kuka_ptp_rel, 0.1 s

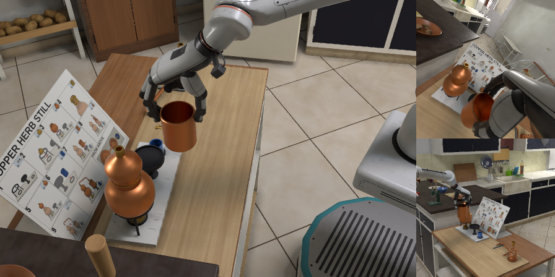R joints -39 15 90 -24 47 9, 583 418 1062, -2 1 -100, 91 42 -1, 76, tips 21 16 177, 34 114 178, 9 114 178, -14 61 79, -31 59 73. Torso joints 468. Camera 59 1012 1788, 41 -56 -72, -82 -56 -3

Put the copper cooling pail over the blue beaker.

PTP_REL {A1 -0.34, A2 1.32, A3 -1.72, A4 -3.70, A5 2.15, A6 5.08}
GRIP(61.4)
